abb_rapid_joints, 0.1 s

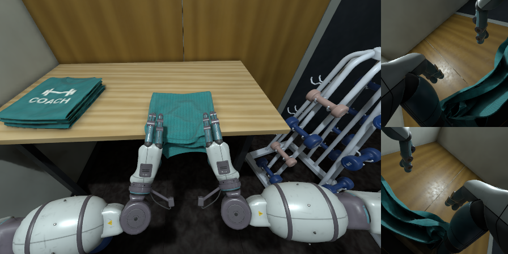R joints 83 51 -95 128 -80 -83 95, 641 -98 32, 100 0 -9, 9 20 98, 119, tips 21 -14 152, 30 129 154, 6 130 155. L joints 77 51 -88 128 -82 -79 94, 644 98 31, 100 0 -8, -8 21 -98, 119, tips 21 14 151, 30 -130 153, 6 -130 155. Torso joints 279. Base. Head -3 44. Camera 260 -4 432, 72 -4 -70, -5 -100 0
T_ROB_R: MoveAbsJ [82.6,51.4,-94.7,128.1,-80.0,-83.3,94.5], vmax, fine, tool0;
T_ROB_R: g_MoveTo 119.0;
T_ROB_R: Set_thumb [21.2,-13.6,151.5];
T_ROB_R: Set_index [29.8,129.2,153.7];
T_ROB_R: Set_middle [6.0,130.3,154.8];
T_ROB_L: MoveAbsJ [76.6,51.4,-87.7,127.6,-81.8,-79.1,94.1], vmax, fine, tool0;
T_ROB_L: g_MoveTo 119.0;
T_ROB_L: Set_thumb [20.9,13.5,151.5];
T_ROB_L: Set_index [29.8,-130.0,153.5];
T_ROB_L: Set_middle [6.1,-130.2,154.6];
Set_torso [279.1];
Set_base [0.0,0.0,0.0];
Set_head [-3.0,44.1];

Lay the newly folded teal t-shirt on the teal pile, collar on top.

T_ROB_R: g_MoveTo 110.6;
T_ROB_R: Set_thumb [21.2,-5.7,153.2];
T_ROB_R: Set_index [29.8,124.0,154.8];
T_ROB_R: Set_middle [6.0,125.3,154.8];
T_ROB_L: g_MoveTo 107.8;
T_ROB_L: Set_thumb [20.9,2.4,153.2];
T_ROB_L: Set_index [29.8,-125.1,154.4];
T_ROB_L: Set_middle [6.1,-125.2,154.6];
